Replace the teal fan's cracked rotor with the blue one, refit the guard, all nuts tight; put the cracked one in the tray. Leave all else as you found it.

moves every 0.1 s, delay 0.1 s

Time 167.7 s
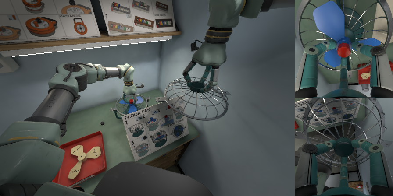C541 R554558329501600500596499471041t500472646i525514645m475514645e598498274 L475631386500600500585500447044t500530646i526485646m474485647e433552332 E513541

L500499498500424500500
L500498498500423500500e505502501
L500498498500424500500
L500498498500424500500
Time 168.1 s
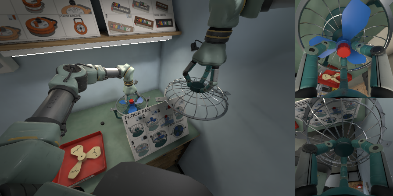C541 R554557329501600500596499471041t500472646i525514645m475514645e598498274 L475631386500600500596500527044t500530646i526485646m474485647e433552332 E513541

L500498498500424500500
L500498498500423500500
L500499498500423500500
L500499498500423500500
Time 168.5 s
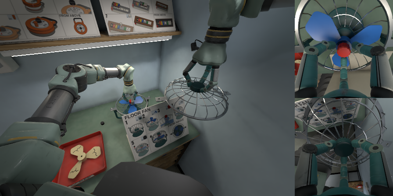C541 R554557329501600500596499471041t500472646i525514645m475514645e598498274 L475630386500600500545500589044t500530646i526485646m474485647e432553332 E513541

L500499498500424501500
L500498498500424501500
L501498498500424500500
L501498498501423500500
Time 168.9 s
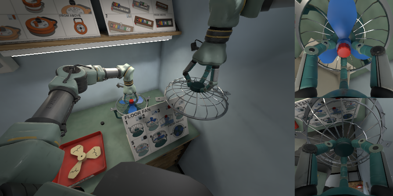C541 R554557329501600500596499471041t500472646i525514645m475514645e598498274 L475630386500600500465500594044t500530646i526485646m474485647e432554332 E513541

L500499498501423500500
Rt499529485i468481479m536478475 L500499498500423500500
L500498498500424500500
L500498498500424500500
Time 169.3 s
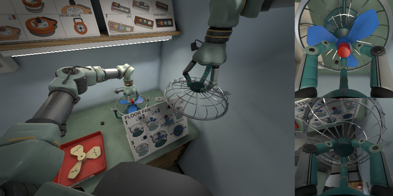C541 R554557329501600500596499471041t500472646i525514645m475514645e598498274 L475631386500600500407500536044t500530646i526485646m474485647e431555332 E513541

L501498498500424500500
L500499498500423500500
L500499498500423500500
L500498499500423500500
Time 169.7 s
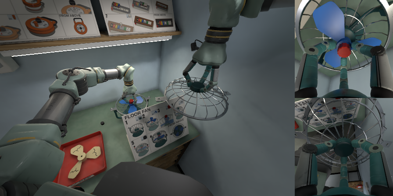C541 R554557329501600500596499471041t500472646i525514645m475514645e598498274 L475631386500600500410500456044t500530646i526485646m474485647e431557332 E513541

L500498498500437500500t500495500i496502500m505503500
L500498498500460500500
L500499498500482500500t500495500m505503500
L500498498501495500500t500495500i496502500m505503499
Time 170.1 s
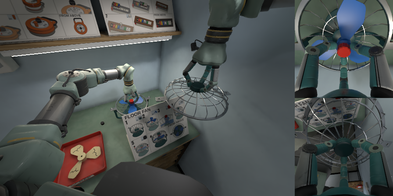C541 R554557329501600500596499471041t500472646i525514645m475514645e598498274 L475630386500600500446500416035t500525646i523487646m478487647e431559332 E513541

L500498498501501500500i496502500m503502500
L500498498500503500500t500499500i499500500m502501499
L501498498500517500500t500490495i488507494m514508493
L501499498500539500500t500483491i479512488m523514486
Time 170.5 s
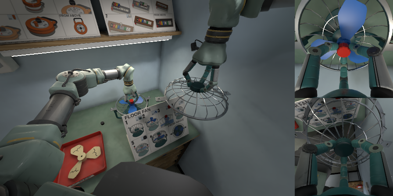C541 R554557329501600500596499471041t500472646i525514645m475514645e598498274 L475631386500600500443500418029t500522646i520488646m481489646e430559332 E513541

L501498498500560500500t500482491i478513487m524514486
L501498498500573500500i480512488
L501497498500579500500t500482491i479513487m524513485
L501497498500581500500t500480490i476515485m527514483
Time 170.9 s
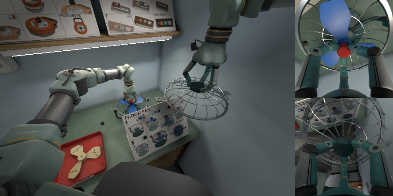C541 R554557329501600500596499471041t500472646i525514645m475514645e598498273 L475631386500600500403500474026t500521646i518489645m481490646e431557332 E513541

Rt499529486i468482480 L501497498500582500500t500477488i474516482m530516480
L501497498500582500500t500475486i471518479m532518477
L501497498500581500500
Rt499529486m534479477 L501497498500581500500i472517480m531517478
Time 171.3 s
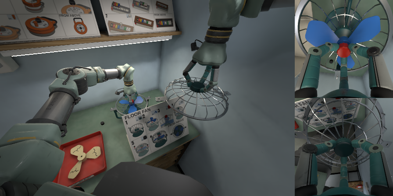C541 R554557329501600500596499471041t500472646i525514645m475514645e598498273 L475631386500600500419500559026t500521645i518490645m482490645e432555332 E513541

Rt499528486 L500497498500581500500t500476487
L500497498500582500500
L500497498500582500500
Rt499528486i469482480m535478476 L500497498500582500500
